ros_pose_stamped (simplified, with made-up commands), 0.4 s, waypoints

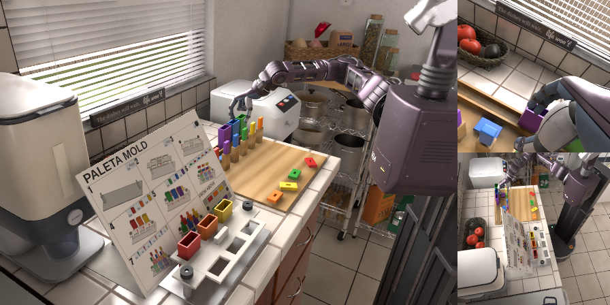R 460 -397 161, 15 26 -95, 86 -51 0, 41, tips 12 13 105, 20 66 105, 6 66 106, -9 34 55, -18 33 50. Base. Camera 473 739 643, 2 -88 -48, -100 -4 3
pose: {position: {x: 0.4602, y: -0.3967, z: 0.1606}, orientation: {x: -0.860, y: -0.487, z: -0.132, w: 0.077}}
gripper: {position: 0.0405}
thumb: {thumb_x: 0.0122, thumb_y: 0.0128, thumb_z: 0.1047}
index: {index_x: 0.0203, index_y: 0.0662, index_z: 0.1054}
middle: {middle_x: 0.0058, middle_y: 0.0656, middle_z: 0.1057}
ring: {ring_x: -0.0085, ring_y: 0.0338, ring_z: 0.0553}
little: {little_x: -0.0178, little_y: 0.0330, little_z: 0.0502}
base: {forward: 0.0000, left: 0.0000, turn_left: 0.000}

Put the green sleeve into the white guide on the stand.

pose: {position: {x: 0.4492, y: -0.5386, z: 0.1414}, orientation: {x: -0.860, y: -0.480, z: -0.149, w: 0.084}}
gripper: {position: 0.0407}
thumb: {thumb_x: 0.0125, thumb_y: 0.0131, thumb_z: 0.1047}
index: {index_x: 0.0203, index_y: 0.0664, index_z: 0.1054}
middle: {middle_x: 0.0057, middle_y: 0.0657, middle_z: 0.1057}
ring: {ring_x: -0.0086, ring_y: 0.0337, ring_z: 0.0546}
little: {little_x: -0.0176, little_y: 0.0331, little_z: 0.0503}
